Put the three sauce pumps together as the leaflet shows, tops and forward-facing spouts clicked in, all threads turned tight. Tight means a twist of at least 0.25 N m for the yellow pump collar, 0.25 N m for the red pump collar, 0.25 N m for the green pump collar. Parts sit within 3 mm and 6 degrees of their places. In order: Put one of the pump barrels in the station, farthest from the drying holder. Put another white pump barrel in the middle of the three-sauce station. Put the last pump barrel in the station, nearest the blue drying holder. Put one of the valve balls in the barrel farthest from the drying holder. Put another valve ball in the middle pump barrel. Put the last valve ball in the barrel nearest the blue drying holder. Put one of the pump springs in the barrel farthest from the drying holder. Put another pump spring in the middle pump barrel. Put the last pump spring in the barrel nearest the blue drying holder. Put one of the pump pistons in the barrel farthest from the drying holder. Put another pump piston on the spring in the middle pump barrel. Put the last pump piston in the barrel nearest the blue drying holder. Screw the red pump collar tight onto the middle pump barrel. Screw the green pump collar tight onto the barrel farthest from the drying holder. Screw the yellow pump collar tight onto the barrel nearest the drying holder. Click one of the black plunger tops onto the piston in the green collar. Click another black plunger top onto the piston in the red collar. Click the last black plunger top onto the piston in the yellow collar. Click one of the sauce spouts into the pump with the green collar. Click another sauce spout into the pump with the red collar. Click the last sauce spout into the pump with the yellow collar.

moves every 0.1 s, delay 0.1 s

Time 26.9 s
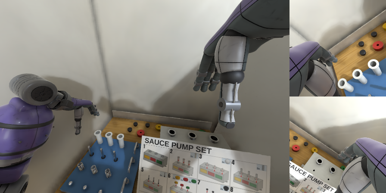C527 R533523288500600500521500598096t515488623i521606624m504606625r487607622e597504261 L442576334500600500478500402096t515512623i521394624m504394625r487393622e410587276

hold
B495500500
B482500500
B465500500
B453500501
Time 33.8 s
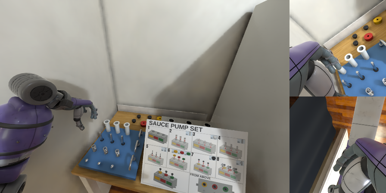C527 R472641216433456441479588458029t515525624i521569625m504569626r488570622e577607240 L442575334500600500478500402055t515488624i524418625m506418625r490460566e409586276

hold
hold
hold
hold
hold
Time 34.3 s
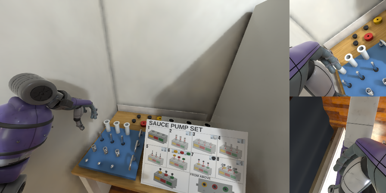C527 R473642215432456441480588457029t515525624i521569625m504569626r488570622e577608238 L442575334500600500478500402055t515488624i524418625m506418625r490460566e409586276

R501499502499502499500
R504497506499504499500
R508496513499508499500
R513495520499511498500
R520495526498514497500
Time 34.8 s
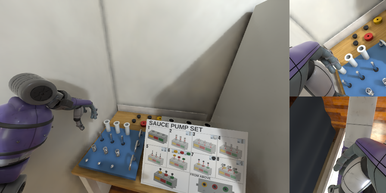C527 R474641218428456446479588457029t515525624i521569625m504569626r488570622e580607237 L442575334500600500478500402055t515488624i524418625m506418625r490460566e409586276

R527495530498517496500e534483489
R532496530499518495500
R536497528499518494500
R542499525498517493500
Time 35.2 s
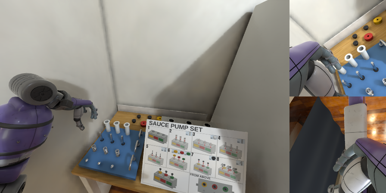C527 R484639230416460464475588461029t515525624i521569625m504569626r488570622e594601232 L442575334500600500478500402055t515488624i524418625m506418625r490460566e409587276

R544500521498516492500
R547502516498516491500
R548503511497516491500
R547505504495514492500
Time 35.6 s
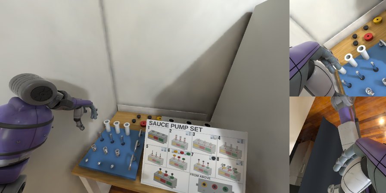C527 R502640239405470487476590464029t515525624i521569625m504569626r488570622e608590222 L442575334500600500478500402055t515488624i524418625m506418625r490460566e409587276

R545508498494513492500
R544512492492514492500
R541515487491514493500
R538520482490513494500
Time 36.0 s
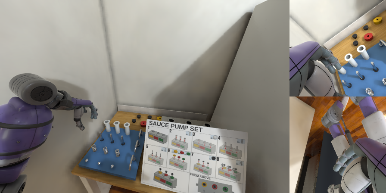C527 R521643240402482509480590461029t515525624i521569625m504569626r488570622e617578211 L442575334500600500478500402055t515488624i524418625m506418625r490460566e409587276

R535524480489514494500
R531528477489514494500
R529530475490514494500
R527534472491515493500e498501486
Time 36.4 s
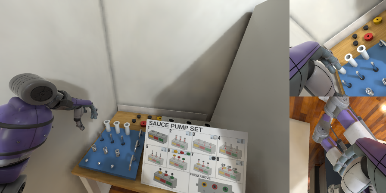C527 R536653232405493530479585451029t515525624i521569625m504569626r488570622e619573202 L442575334500600500478500402055t515488624i524418625m506418625r490460566e409587276

R525536471491515493500
R522539471492515492500
R520540471494515491500
R518542470495515490500
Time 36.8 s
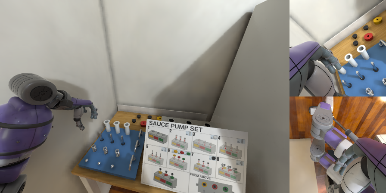C527 R547669221414507550475580446029t515525624i521569625m504569626r488570622e617575196 L442575334500600500478500402055t515488624i524418625m506418625r490460566e409586276

R516542472495515490500
R512543474496515489500
R509543474497515488500
R506541475497515488500
